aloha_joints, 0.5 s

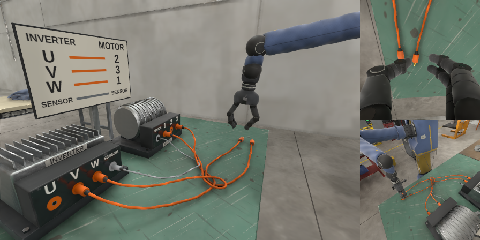R joints 119 62 -126 105 -74 4 114, 735 -512 102, 11 -4 -99, 95 30 9, 38, tips 0 -31 176, 15 30 178, -15 30 178. Torso joints 619. Base. Camera 360 299 389, 67 -68 -30, -71 -70 1
[2.077, 1.074, -2.193, 1.835, -1.295, 0.072, 1.985, 0.25, 0.000, -0.031, 0.176, 0.015, 0.030, 0.178, -0.015, 0.030, 0.178, 0.619, 0.000, 0.000, 0.000]

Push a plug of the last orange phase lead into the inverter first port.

[2.027, 1.062, -2.207, 1.719, -1.305, 0.165, 1.970, 0.25, 0.000, -0.031, 0.176, 0.015, 0.030, 0.178, -0.015, 0.031, 0.179, 0.619, 0.000, 0.000, 0.000]
